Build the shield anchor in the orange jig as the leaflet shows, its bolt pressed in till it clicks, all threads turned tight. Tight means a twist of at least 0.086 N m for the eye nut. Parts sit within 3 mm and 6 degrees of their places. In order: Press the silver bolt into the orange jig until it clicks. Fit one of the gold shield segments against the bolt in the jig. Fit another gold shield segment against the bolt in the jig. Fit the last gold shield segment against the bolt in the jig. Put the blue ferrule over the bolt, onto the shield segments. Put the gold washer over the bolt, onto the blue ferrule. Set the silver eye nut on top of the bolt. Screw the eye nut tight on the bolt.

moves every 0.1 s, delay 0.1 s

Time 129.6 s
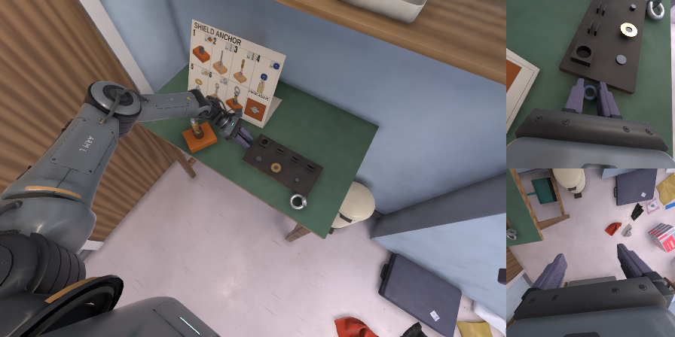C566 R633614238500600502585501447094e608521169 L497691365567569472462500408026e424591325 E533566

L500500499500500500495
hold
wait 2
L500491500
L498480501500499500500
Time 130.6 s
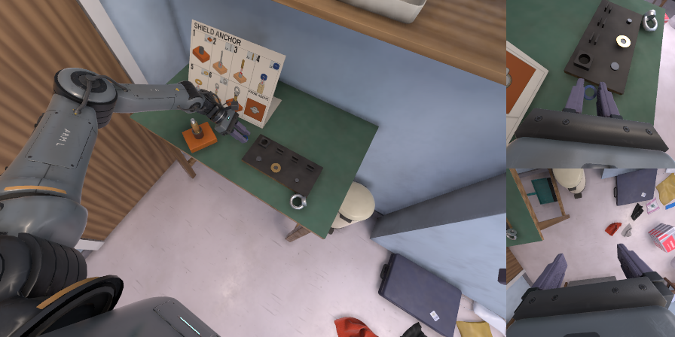C566 R633614238500600502585501447094e608521169 L493679366569569478470500405026e413582325 E533566

L470469505500483500500
L468471506500483500500
L466474507500484500500
L465475507500484500500
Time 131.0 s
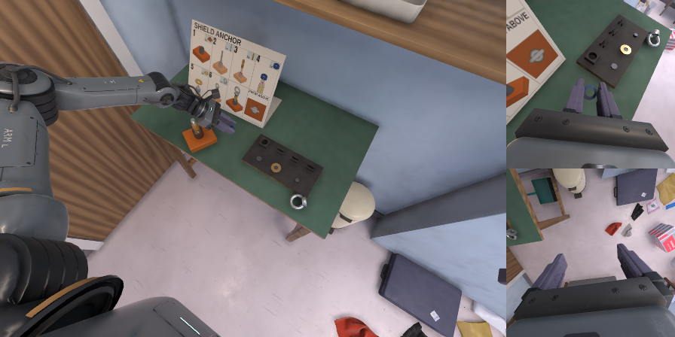C566 R633614238500600502585501447094e608521169 L480666368572569496494500400026e392574317 E533566

L464476506500484500500
L463477506500484500500
L462480506500483500500
L461484506500483500500
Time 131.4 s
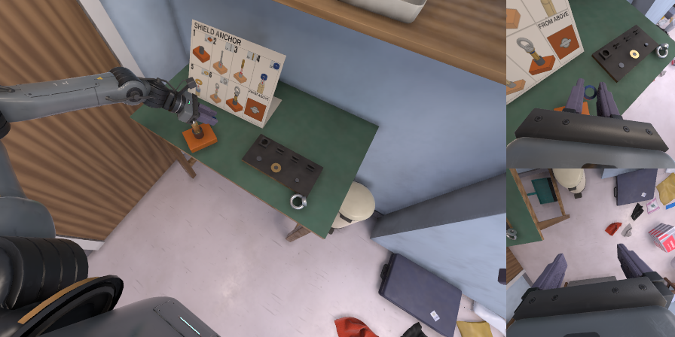C566 R633614238500600502585501447094e608521169 L463655370571569514519500402026e375571304 E533566

L463493506500485500500
L468501506500488500500
L481508503500493500500
L493512501
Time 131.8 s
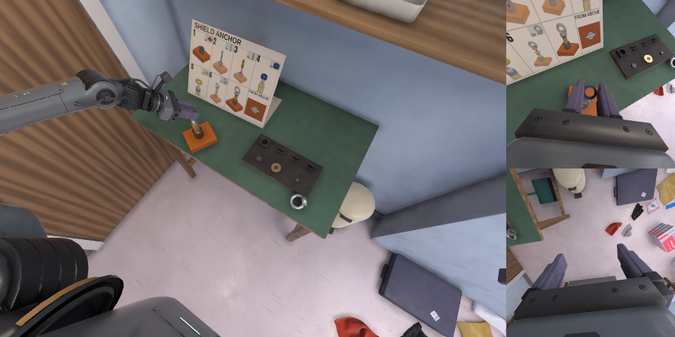C566 R633614238500600502585501447094e608521169 L447651373566569530541500409026e365572293 E533566

L499509501
L500504500500500500500
hold
L500501500
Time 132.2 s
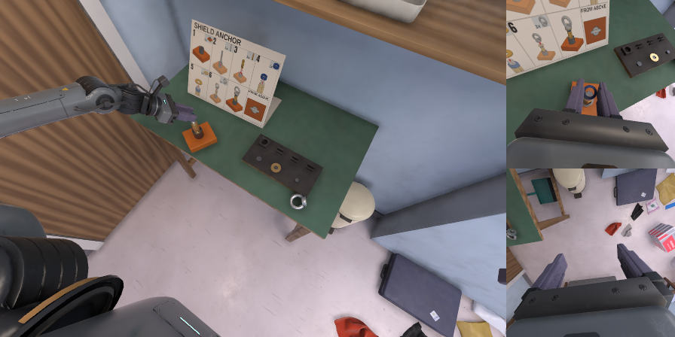C566 R633614238500600502585501447094e608521169 L445655373565569531543500410026e365572293 E533566

hold
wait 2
L500501500
L500503499500499499500
L500504499
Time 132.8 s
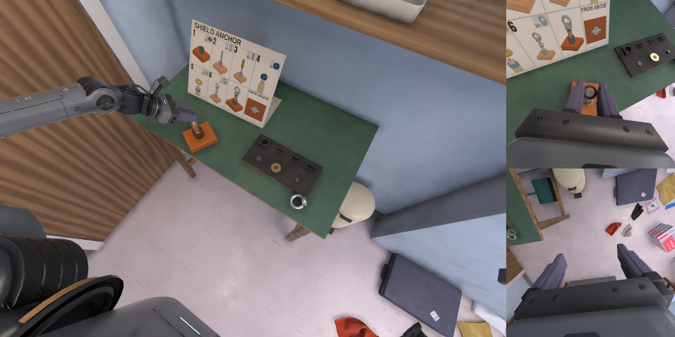C566 R633614238500600502585501447094e608521169 L445655373565569531543500410026e365572293 E533566

L500505499
L500505500
L500505500
L500505500
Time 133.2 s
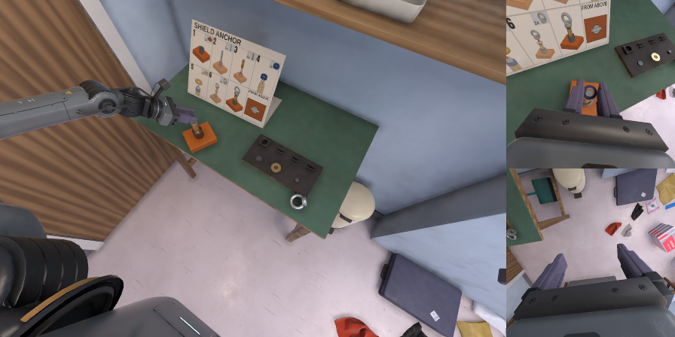C566 R633614238500600502585501447094e608521169 L445657373565569532544500410026e365572293 E533566

L500505500
L500505500
L500505500
L500505500
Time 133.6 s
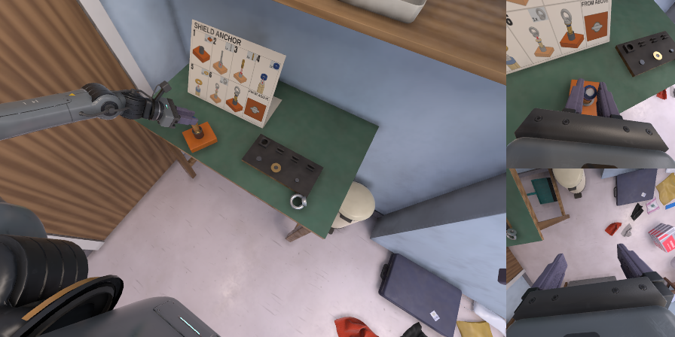C566 R633614238500600502585501447094e608521169 L445659373565569532544500410026e366572294 E533566

L500505500
L500505500
L500505500
L500504500
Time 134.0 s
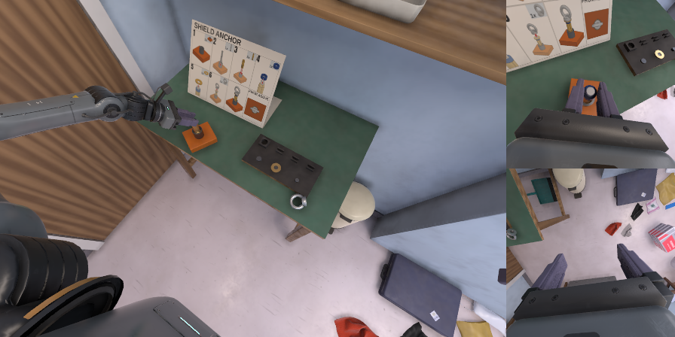C566 R633614238500600502585501447094e608521169 L445662373565569532544500410026e367573295 E533566

hold
hold
L500500500
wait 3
L500500500500500500513
hold
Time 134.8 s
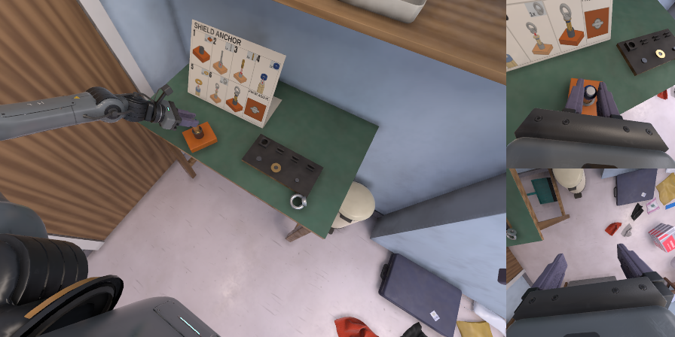C566 R633614238500600502585501447094e608521169 L446662373565569532544500410026e367573295 E533566

hold
hold
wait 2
L500497500
L500488500
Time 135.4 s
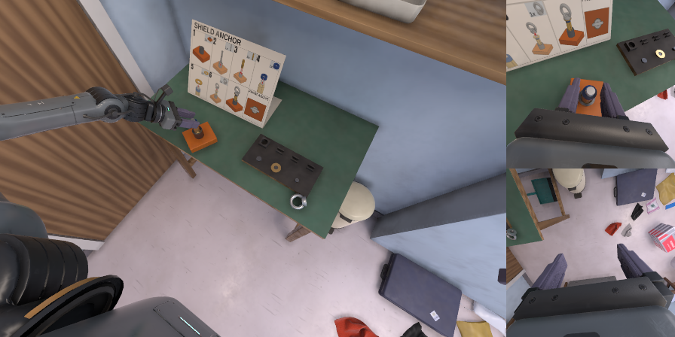C566 R633614238500600502585501447094e608521169 L446662373565569532544500410039e367573295 E533566

L502478499500501500514
L508471496
L518476491500501500500
L532493483500502500500
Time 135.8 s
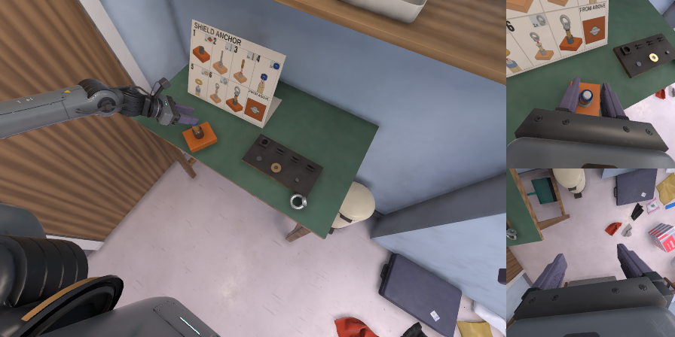C566 R633614238500600502585501447094e608521169 L447654372566569531543500410039e365572292 E533566

L542509478500503500500
L546515476500503500500
L545516476500503500500
L544516477500503500500
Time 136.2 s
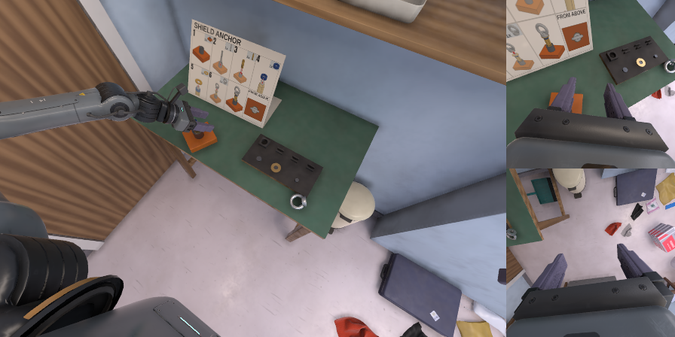C566 R633614238500600502585501447094e608521169 L461654365566569529540500409053e368572297 E533566

L544515476500503500500e524501525
L544515476500503500500e528502525
L544514478500503500500e530507524
L544515476499503500500e532509523
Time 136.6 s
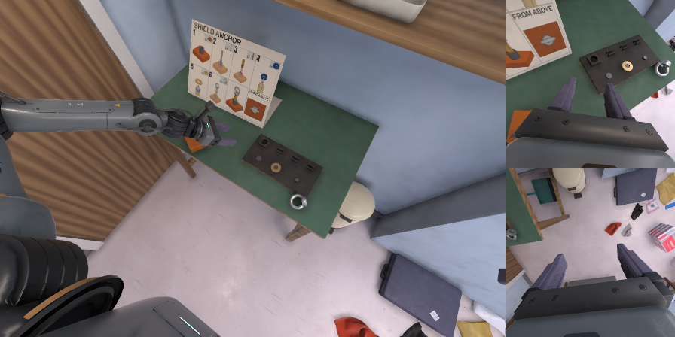C566 R633614238500600502585501447094e608521169 L484662353568569526536500407053e379573308 E533566

L544514476500504500500
L545514477500504500500
L543515477500503500500
L540514479500502500500
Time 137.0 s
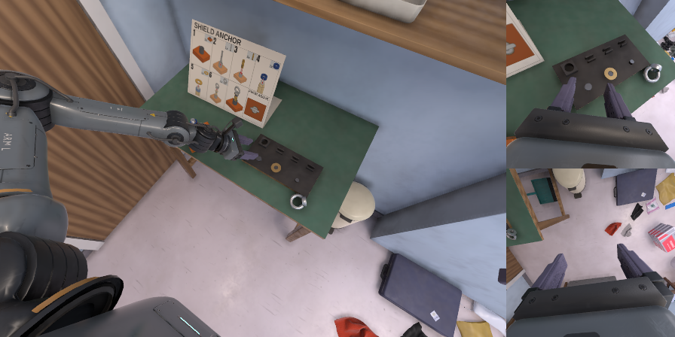C566 R633613238500600502585501447094e608521169 L503668343569569522530500405053e393577318 E533566

L534512482500502500500
L524508487500502500500
L514504492
L507501496e509499503
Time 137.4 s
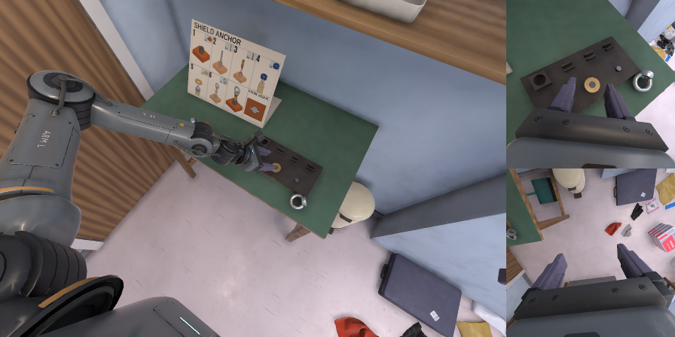C566 R633613238500600502585501447094e608521169 L518674335569569519527500404053e407583323 E533566

hold
L501500500
hold
hold
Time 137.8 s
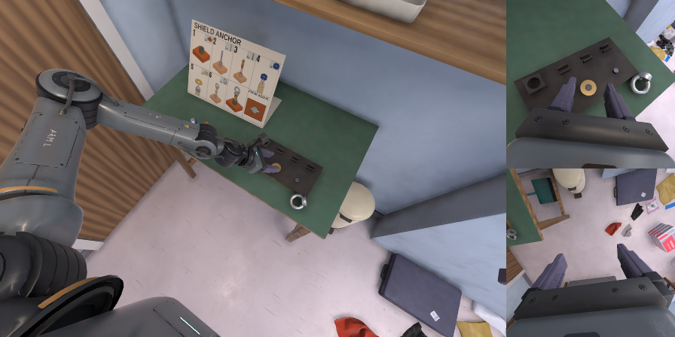C566 R633613238500600502585501447094e608521169 L520674334570569519527500404053e409583323 E533566

hold
L504510501
L508520502
L510522502
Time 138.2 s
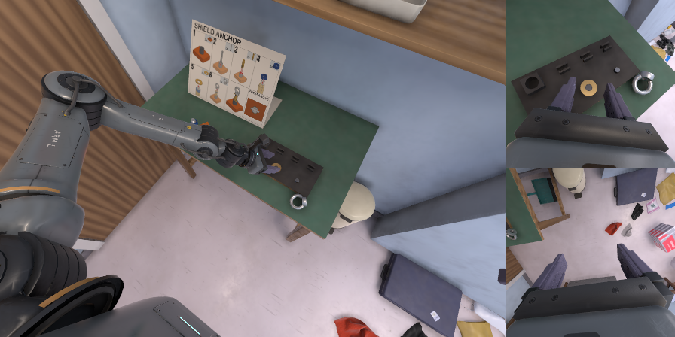C566 R633614238500600502585501447094e608521169 L522677335569569519527500404053e410584324 E533566

L509519503
L507517503
L506514502
L503508501
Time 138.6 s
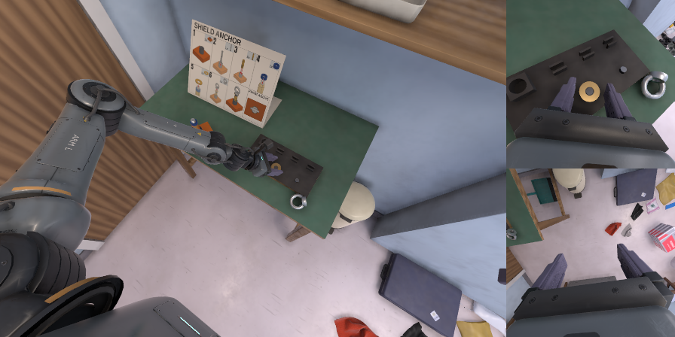C566 R633614238500600502585501447094e608521169 L525685336570569519527500404053e417589324 E533566

L501502500
hold
L500500500500500501491
hold
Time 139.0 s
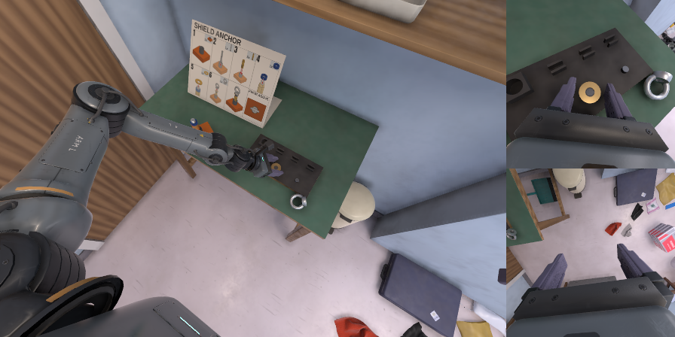C566 R633614238500600502585501447094e608521169 L526687336569569519527500404053e418590324 E533566

L501500500
hold
hold
hold
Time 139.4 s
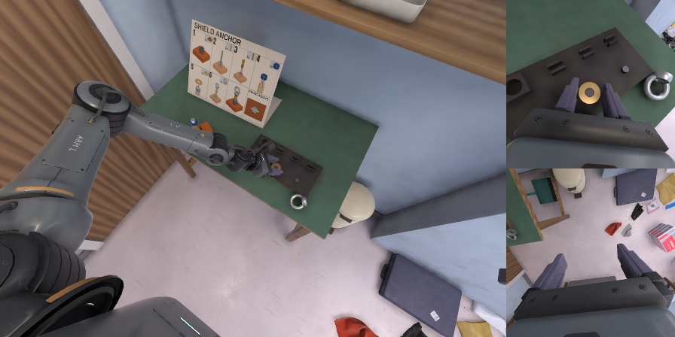C566 R633614238500600502585501447094e608521169 L526687336569570519527500404044e419590324 E533566

L500500500500500500491
hold
hold
hold
L499489500500500500496
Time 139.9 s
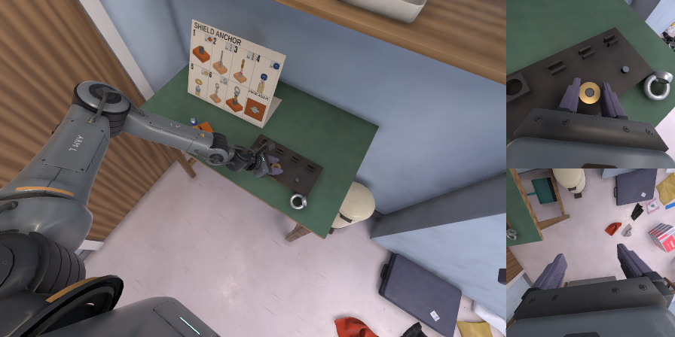C566 R633614238500600502585501447094e608521169 L526687336569570519527500404038e419590324 E533566

L496478502
L482475510500499500500
L467479516500498500500
L457482520500498500500e460481491
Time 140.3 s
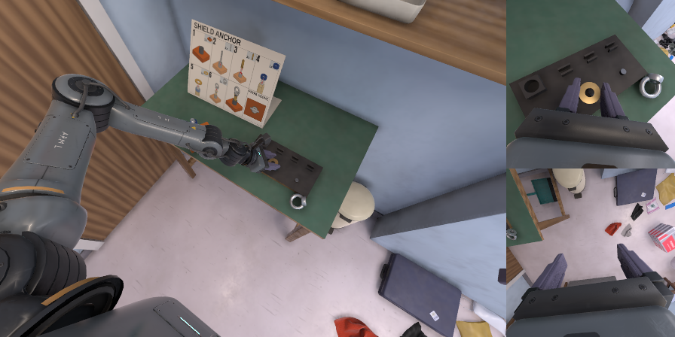C566 R633613238500600502585501447094e608521169 L521678339569570520528500404038e413586324 E533566

L455483521500498500500e460482488
L454483522500497500500e461484485
L454484522500497500500
L454484522500497500500
